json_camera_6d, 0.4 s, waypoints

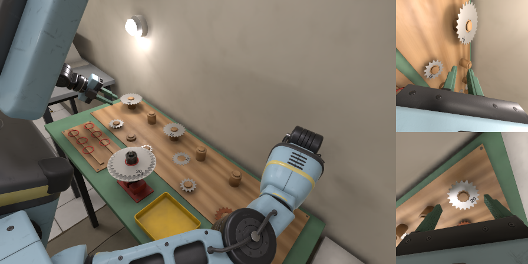R 246 188 704, -11 77 63, 45 60 -66, 99. L -371 -140 977, 67 35 66, 66 -68 -31, 24. Base. Camera 652, 10 -78 -62
{"right": {"position": [0.246, 0.188, 0.704], "rotation": [0.887, -0.207, 0.412, 0.448, 0.600, -0.663], "gripper": 0.099}, "left": {"position": [-0.371, -0.140, 0.977], "rotation": [-0.338, -0.646, 0.685, 0.665, -0.679, -0.312], "gripper": 0.024}, "base": [0.000, 0.000, 0.000]}

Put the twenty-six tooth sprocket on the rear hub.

{"right": {"position": [0.246, 0.188, 0.704], "rotation": [0.887, -0.207, 0.412, 0.448, 0.600, -0.663], "gripper": 0.099}, "left": {"position": [-0.405, -0.172, 1.058], "rotation": [-0.422, -0.607, 0.673, 0.461, -0.783, -0.417], "gripper": 0.024}, "base": [0.000, 0.000, 0.000]}
